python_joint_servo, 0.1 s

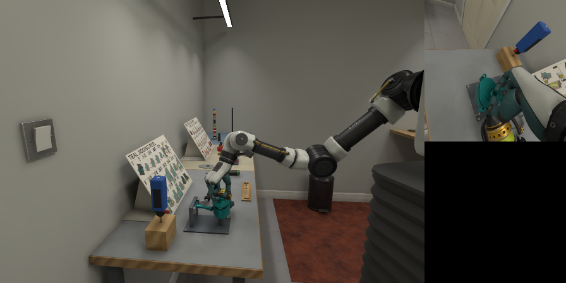R joints 34 19 78 36 -84 -26, 575 -315 900, -9 4 -99, 89 44 -7, 5, tips 18 32 107, 18 60 108, 7 45 63, -10 42 56, -22 42 51. Torso joints 390. Base. Camera 699 508 1300, -12 -97 -21, -99 12 -2
arm.servo_j([0.597, 0.331, 1.355, 0.631, -1.468, -0.461])
arm.gripper.move(0.005)
arm.move_thumb(0.018, 0.032, 0.107)
arm.move_index(0.018, 0.060, 0.108)
arm.move_middle(0.007, 0.045, 0.063)
arm.move_ring(-0.010, 0.042, 0.056)
arm.move_little(-0.022, 0.042, 0.051)
torso.move(0.390)
base.move(0.000, 0.000, 0.000)

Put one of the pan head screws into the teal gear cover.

arm.servo_j([0.592, 0.329, 1.349, 0.628, -1.460, -0.464])
arm.gripper.move(0.000)
arm.move_thumb(0.018, 0.036, 0.104)
arm.move_index(0.019, 0.053, 0.105)
arm.move_little(-0.021, 0.041, 0.052)
